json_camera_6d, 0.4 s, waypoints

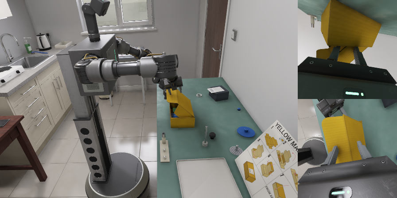R 178 -48 1293, 25 55 80, 97 -19 -17, 59. L 210 0 1448, 40 58 -71, 92 -26 31, 41. Base. Camera 829, -7 -86 -50
{"right": {"position": [0.178, -0.048, 1.293], "rotation": [-0.061, -0.815, 0.577, 0.967, -0.192, -0.169], "gripper": 0.059}, "left": {"position": [0.210, 0.000, 1.448], "rotation": [0.003, 0.776, 0.631, 0.916, -0.255, 0.310], "gripper": 0.041}, "base": [0.000, 0.000, 0.000]}

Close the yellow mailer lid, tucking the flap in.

{"right": {"position": [0.185, -0.018, 1.310], "rotation": [-0.062, -0.811, 0.581, 0.970, -0.187, -0.157], "gripper": 0.060}, "left": {"position": [0.210, 0.010, 1.456], "rotation": [-0.048, 0.760, 0.648, 0.917, -0.224, 0.330], "gripper": 0.040}, "base": [0.000, 0.000, 0.000]}
